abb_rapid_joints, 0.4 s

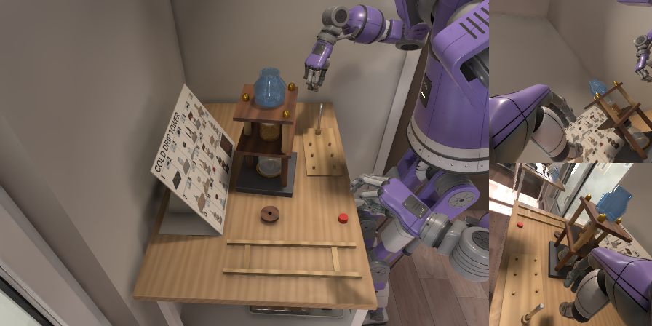R joints -14 43 24 131 75 -81 -38, 273 -278 217, 0 0 -100, 59 81 0, 24, tips 15 28 124, 23 66 125, 6 66 125, -10 40 67. L joints -32 16 45 122 126 -68 -85, 234 282 272, 58 -53 -62, -45 42 -79, 34, tips 15 -22 124, 23 -71 126, 6 -71 125, -10 -40 65. Torso joints 526. Base. Camera 425 774 827, 8 -73 -68, -100 -6 -5
T_ROB_R: MoveAbsJ [-13.7,43.4,24.3,131.3,75.1,-81.2,-37.6], vmax, fine, tool0;
T_ROB_R: g_MoveTo 23.7;
T_ROB_R: Set_thumb [15.1,27.6,124.2];
T_ROB_R: Set_index [23.4,66.4,125.3];
T_ROB_R: Set_middle [6.5,66.2,125.2];
T_ROB_R: Set_ring [-10.0,40.3,66.6];
T_ROB_L: MoveAbsJ [-32.5,16.4,44.8,121.6,126.0,-68.2,-85.1], vmax, fine, tool0;
T_ROB_L: g_MoveTo 33.8;
T_ROB_L: Set_thumb [14.5,-22.3,124.5];
T_ROB_L: Set_index [23.4,-71.4,125.7];
T_ROB_L: Set_middle [5.8,-70.8,125.2];
T_ROB_L: Set_ring [-10.3,-39.8,65.5];
Set_torso [525.6];
Set_base [0.0,0.0,0.0];

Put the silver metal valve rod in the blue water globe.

T_ROB_R: MoveAbsJ [-19.5,39.7,24.7,132.2,72.6,-78.5,-42.2], vmax, fine, tool0;
T_ROB_R: g_MoveTo 23.5;
T_ROB_R: Set_thumb [15.1,27.9,124.3];
T_ROB_R: Set_index [23.4,66.1,125.2];
T_ROB_R: Set_middle [6.7,65.9,125.3];
T_ROB_R: Set_ring [-10.0,40.3,66.7];
T_ROB_L: MoveAbsJ [-32.5,16.4,44.8,121.7,125.9,-68.2,-85.1], vmax, fine, tool0;
T_ROB_L: g_MoveTo 33.7;
T_ROB_L: Set_thumb [14.7,-22.0,124.5];
T_ROB_L: Set_ring [-9.9,-39.7,64.9];
